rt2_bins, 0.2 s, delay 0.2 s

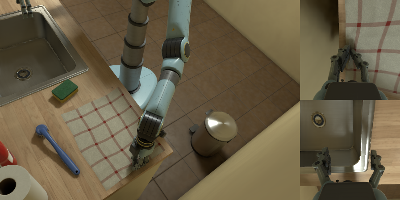R 553 -242 52, 16 0 -99, 0 -100 0, 104. L 503 713 11, 23 17 -96, 0 -99 -17, 6. Camera 747 888 900, -43 -36 -83, -80 58 17

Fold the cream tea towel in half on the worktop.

0 128 128 128 128 128 128 0 129 127 129 129 128 128 253
